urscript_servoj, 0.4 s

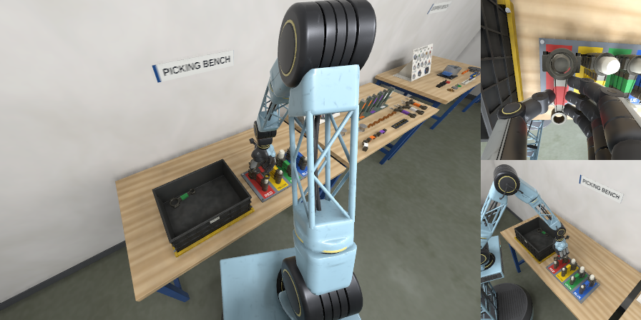R joints -4 28 -4 122 -2 28 68, 616 -15 931, 5 -5 -100, 39 -92 7, 16, tips 0 -22 175, 30 19 178, 0 17 178, -30 16 178. Torso joints 519. Base. Camera 19 192 1669, 67 -10 -73, -15 -99 0
servoj([-0.0629, 0.4822, -0.0773, 2.1249, -0.0356, 0.4855, 1.1950])
rq_move(228)
set_thumb([0.000, -0.022, 0.175])
set_index([0.030, 0.019, 0.178])
set_middle([0.000, 0.017, 0.178])
set_ring([-0.030, 0.016, 0.178])
set_torso([0.519])
set_base([0.000, 0.000, 0.0000])

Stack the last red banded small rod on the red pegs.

servoj([-0.0622, 0.5276, -0.0772, 2.1363, -0.0294, 0.4200, 1.1945])
rq_move(252)
set_thumb([0.000, 0.002, 0.165])
set_index([0.030, 0.008, 0.173])
set_middle([0.000, 0.003, 0.172])
set_ring([-0.030, 0.004, 0.173])
set_base([0.000, 0.000, -0.0003])
